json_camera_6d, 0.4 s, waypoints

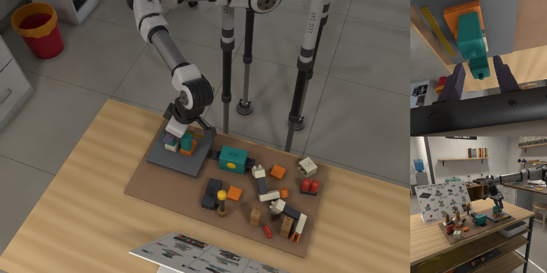R -93 -11 1137, -33 39 86, -37 78 -50, 45. Base. Camera 1025, -5 -56 -82
{"arm": {"position": [-0.093, -0.011, 1.137], "rotation": [0.868, 0.485, 0.110, -0.373, 0.781, -0.501], "gripper": 0.045}, "base": [0.000, 0.000, 0.000]}

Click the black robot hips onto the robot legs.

{"arm": {"position": [-0.063, 0.000, 1.077], "rotation": [0.928, 0.359, -0.097, -0.358, 0.792, -0.495], "gripper": 0.075}, "base": [0.000, 0.000, 0.000]}
